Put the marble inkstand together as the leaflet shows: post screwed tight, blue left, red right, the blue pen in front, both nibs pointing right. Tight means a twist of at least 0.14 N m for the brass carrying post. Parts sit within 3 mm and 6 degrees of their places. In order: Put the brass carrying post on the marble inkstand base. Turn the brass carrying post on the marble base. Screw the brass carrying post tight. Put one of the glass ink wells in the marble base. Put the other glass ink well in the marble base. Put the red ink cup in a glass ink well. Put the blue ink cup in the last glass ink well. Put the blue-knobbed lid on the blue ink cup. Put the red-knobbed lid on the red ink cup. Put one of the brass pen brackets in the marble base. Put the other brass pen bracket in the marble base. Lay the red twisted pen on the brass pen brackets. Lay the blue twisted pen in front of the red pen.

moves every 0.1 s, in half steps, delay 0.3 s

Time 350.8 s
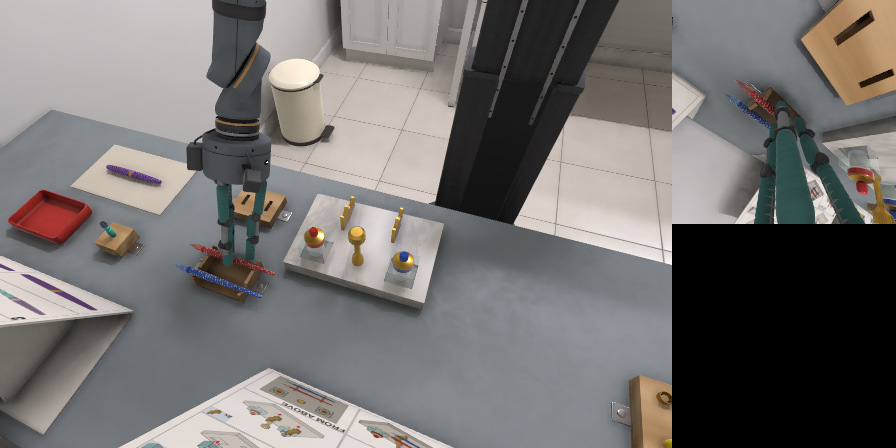C553 R451634338482587453532550580031e487517384

hold
hold
hold
R500476502
R502448502
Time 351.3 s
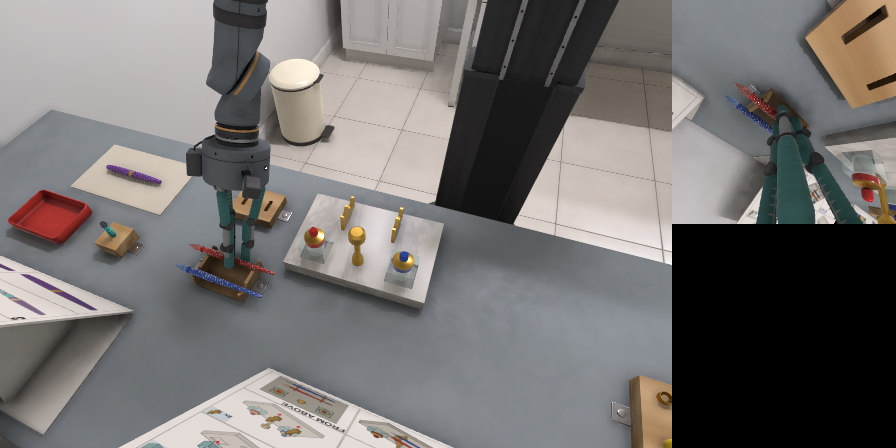C553 R451635337482587454532550580017e487518383

R512422503
R525412505
R541410507500498498500e517400508
R556414509e528408513
R574428513
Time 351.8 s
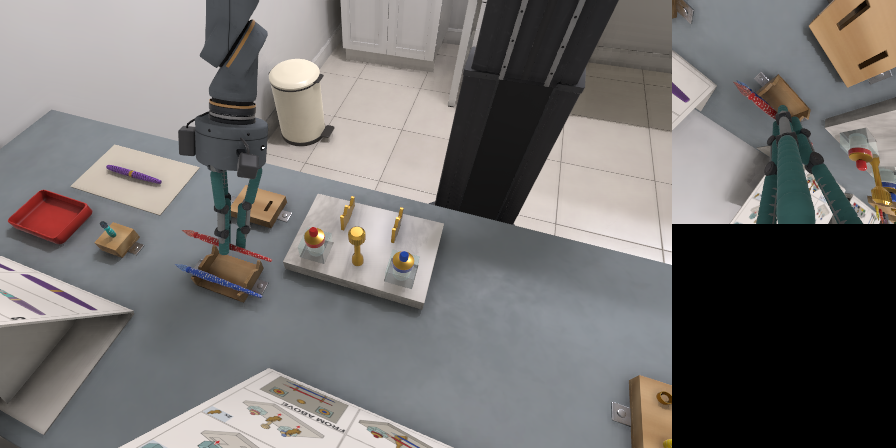C553 R453620338481587454532550580017e487502383

R587444516500496498500
R597466517
R603480516
R603496518
R601512520
